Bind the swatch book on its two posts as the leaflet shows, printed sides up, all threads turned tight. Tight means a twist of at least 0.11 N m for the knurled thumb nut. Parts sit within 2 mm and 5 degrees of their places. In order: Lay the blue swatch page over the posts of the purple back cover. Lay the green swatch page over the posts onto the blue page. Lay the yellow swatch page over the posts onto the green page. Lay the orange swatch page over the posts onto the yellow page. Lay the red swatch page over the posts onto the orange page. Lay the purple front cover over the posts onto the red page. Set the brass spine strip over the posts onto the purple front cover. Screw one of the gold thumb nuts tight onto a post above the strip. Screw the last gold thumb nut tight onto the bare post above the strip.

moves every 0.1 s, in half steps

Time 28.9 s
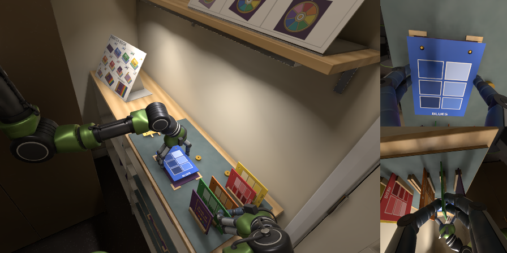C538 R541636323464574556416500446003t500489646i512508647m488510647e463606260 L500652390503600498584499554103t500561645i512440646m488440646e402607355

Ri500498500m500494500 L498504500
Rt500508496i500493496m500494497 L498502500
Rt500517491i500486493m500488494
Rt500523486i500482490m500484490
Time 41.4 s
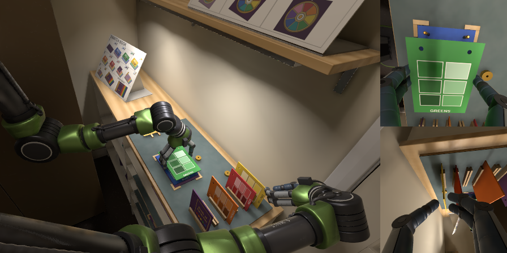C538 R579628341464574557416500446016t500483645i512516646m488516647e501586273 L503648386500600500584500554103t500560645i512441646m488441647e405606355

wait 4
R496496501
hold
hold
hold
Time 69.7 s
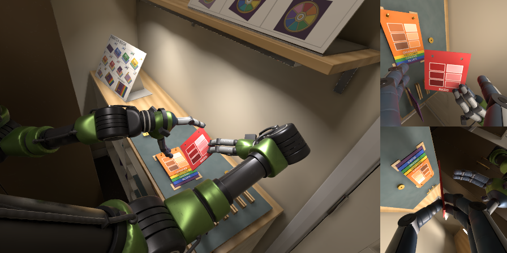C538 R529610364422545543439431461000t500492644i512507646m488506647e491589285 L507608370564569533566428523126t500572645i512429647m488429646e377607351

L502500486507504489500
R494500501 L501500492
hold
hold
hold
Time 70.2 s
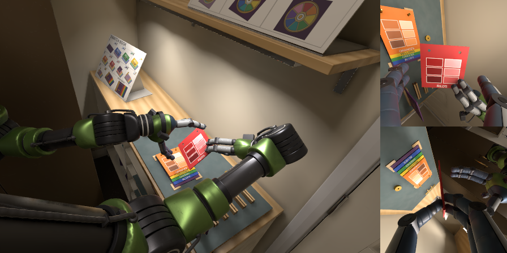C538 R528610365421543543440429462000t500492644i512507646m488506647e491589286 L507608369567566533564426520126t500572645i512429647m488429646e375606352

L506508503
L515518508498500500500
L530532516496500499500
L539540519
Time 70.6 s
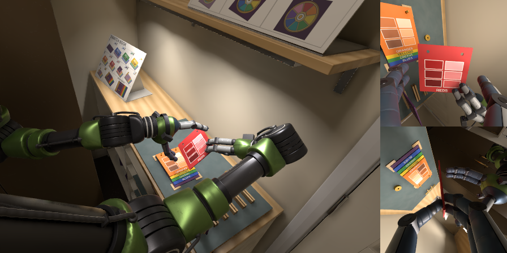C538 R528610365421544543440430462000t500492644i512507646m488506647e491589286 L510611370567567533564426521126t500572645i512429647m488429646e377607351

L537538517496500499500
L526526513
Rt500519490m500481490
L502504502
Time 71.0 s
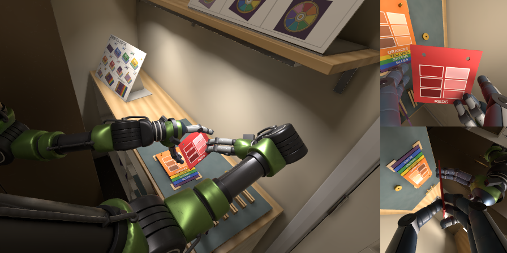C538 R528610365421544543440430462000t500492644i512507646m488506647e491589286 L516617373567567531563426522126t500572645i512429647m488429646e381607351

hold
hold
hold
Lt500491500i500508500m500509500
Lt500487500i500512500m500513500
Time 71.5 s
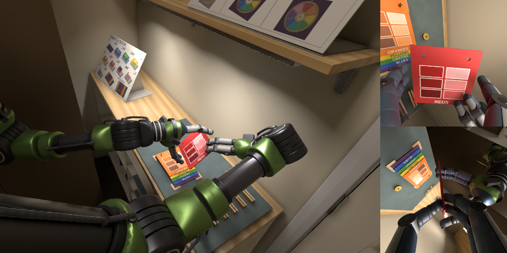C538 R528610365421544543440430462000t500492644i512507646m488506646e491589286 L516617373567567531563426522123t500571645i512431647m488431647e381607351

Lt500488500i500511500m500512500
L498498498t500488500i500510500m500512500
Lt500497501i500501500m500502501
Lt500492502i500504501m500505501
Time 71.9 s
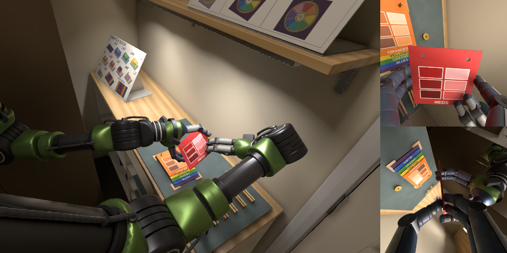C538 R528610365421544543440430462000t500492644i512507646m488506647e491589286 L516617373567567531563426522105t500562645i512440647m488440646e381607351

Lt500486503i500508502m500509502
Lt500484502i500510502m500512502
Li500512501m500513501
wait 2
Lt500485501
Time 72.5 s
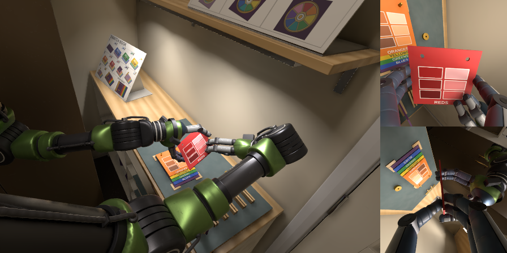C538 R528610365421544543440430462000t500492644i512507646m488506647e491589286 L516617373567567531563426522103t500561645i512440647m488441646e381607351

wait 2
Rt500510495i500492496m500490495
Rt500499500i500499500m500499500
Rt500498500i500501500m500501500
Rt500498500i500503500m500503500
Rt500497500i500504500m500504500
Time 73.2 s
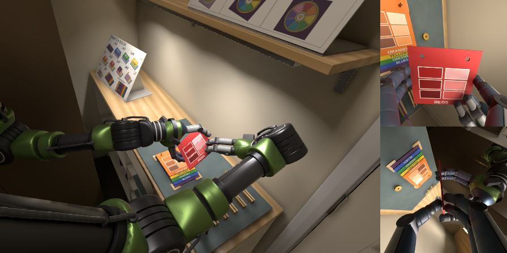C538 R528610365421544543440430462002t500489645i512508646m488508647e491589286 L516617373567567531563426522103t500561645i512440646m488441646e381607351

Rt500494500i500507500m500509500
hold
Rm500505500
hold
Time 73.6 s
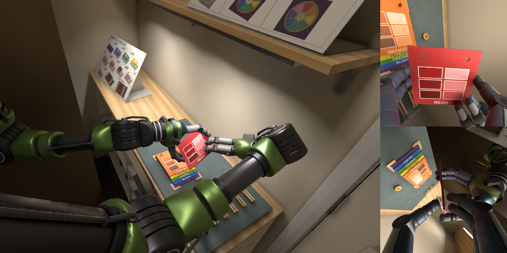C538 R528610365421544543440430462015t500484645i512515646m488516647e491589286 L516617373567567531563426522103t500561645i512440646m488440646e381607351

hold
Rt500499501
Ri500501501
R507494493
R522486483
R534482465503500494500 L498500500498500502500
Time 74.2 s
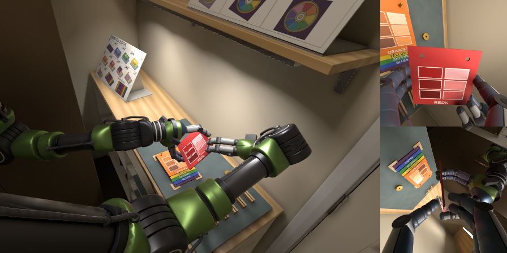C538 R530609363421544543440430462016t500483646i512516647m488516647e492588286 L515617373567567531563426522103t500561645i512440646m488440646e381607351

R537482445506498485500 L496502501497500504500
R527494428509498475500 L493510507493498511500
R511506418512496466500 L486520514489494522500
R495516414515496460500 L481530521484492530500
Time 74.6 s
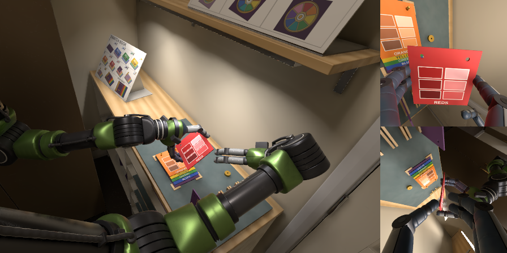C538 R535608351428553545430442457016t500483646i512516647m488516647e491591280 L514620375561574529569433527103t500561645i512440646m488440646e383607351

R487522415515496458500 L477536525480490535500
R487524415515496458500 L475538527479490537500
R487524415515496460500 L475540527479490537500
R487524415515496460500 L478540529479492539500
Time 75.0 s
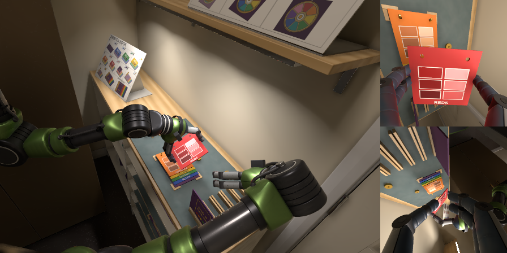C538 R534613336443565549420466451016t500483646i512516647m488516647e479600269 L510627379541588521579453539103t500561645i512440646m488440646e389608351

R487524415515496460500 L478540529479492539500
R487536417515496460500 L478540529479490539500
R488556421515496460500 L475540527479490537500
R489566433512496466500 L475548527479490537500
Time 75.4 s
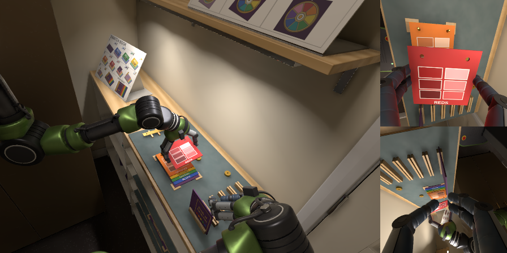C538 R532621322459573555415492447016t500483646i512516647m488516647e464605260 L505635384519598511585478548103t500561645i512440646m488440646e397607352

R492560453509498477500 L477560527479490537500
R494540472504498487500 L481568525482492531500
R496522488 L486564518487494522500
L491548511492496513500
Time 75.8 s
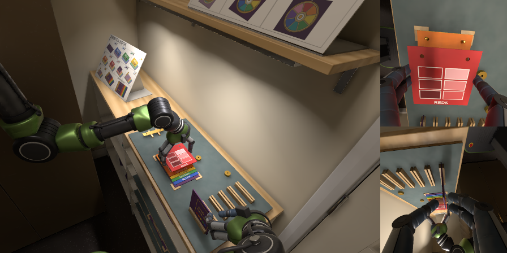C538 R532628317464574556416500446016t500483646i512516647m488516647e456607257 L502646388501600500585499553103t500561645i512440646m488440646e404606355

L495524505
L496508501
hold
hold
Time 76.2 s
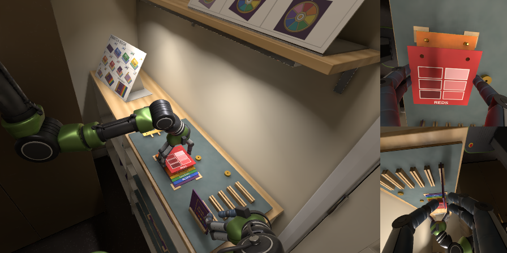C538 R532628317464574556416500446016t500483646i512516647m488516647e455607257 L502648388499600499584501554103t500561645i512440646m488440646e405606355

hold
R497506506 L495500505502502498500
R492516513 L489504511501502496500
R485528522 L483506520499502494500
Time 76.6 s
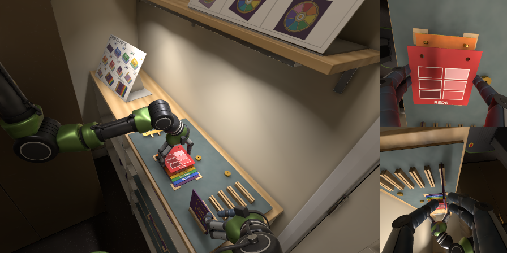C538 R532629318464574556416500446016t500483646i512516647m488516647e455607257 L501649389500600500585500553103t500561645i512440646m488440646e404606355

R480536529500502498500 L481508527499502492500
R481532527 L485506522499502492500
R484526520t500505500i500495500m500495500 L488506514
R491514509t500506500i500494500m500494500 L493506505
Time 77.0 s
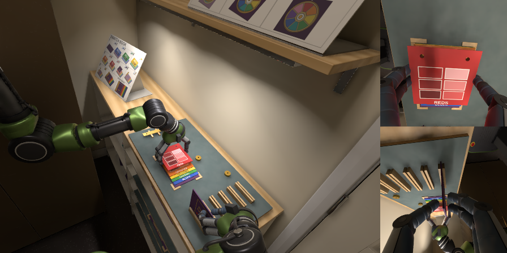C538 R529635322465575556415500447013t500485646i512514647m488514647e452607257 L499650393504600499585497552103t500561645i512440646m488440646e401607355

Rt500506500i500494500 L498508502
R498500500t500506500i500494500m500494500 L500510500
R498498500t500506500i500494500m500494500 L500512500
Rt500504499i500496499m500497499
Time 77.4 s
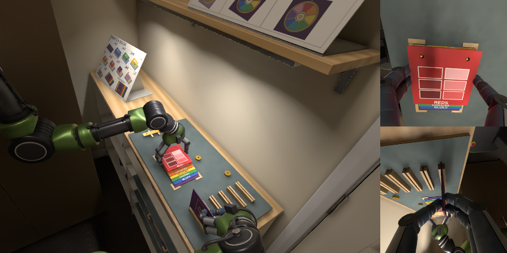C538 R528635323465574557415500447000t500491646i512508648m488508648e452607257 L499652393504600499585497552103t500560645i512440646m488440646e400607355

Rt500509495i500493496m500493496 L498506498
Rt500517490i500487493m500487493
Rt500522487i500482491m500482491
hold
L498500500
